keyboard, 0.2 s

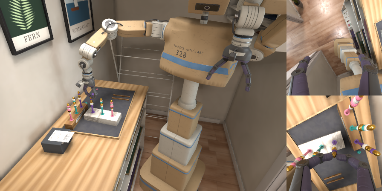R -311 636 941, 0 100 0, -82 0 57, 7, tips 0 -12 130, 0 12 131. L 343 321 612, 0 100 0, -82 0 57, 126, tips 0 75 146, 0 -74 147. Base. Camera 806, 2 54 84, 100 -4 0

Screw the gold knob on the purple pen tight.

R> d1 f5 x7 L> d1 s1
